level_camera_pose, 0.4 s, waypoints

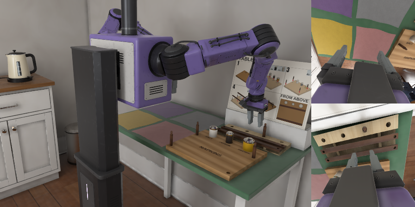R 484 455 1190, 14 98 13, 66 0 -75, 39. L 68 355 1428, 0 100 0, 65 0 -76, 94. Base. Camera 567, 0 29 96, 100 -1 0
R621614548514598513566500425039 L517589607500600500565500424094 B500500500

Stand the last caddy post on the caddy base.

R634622554515598514567500426039
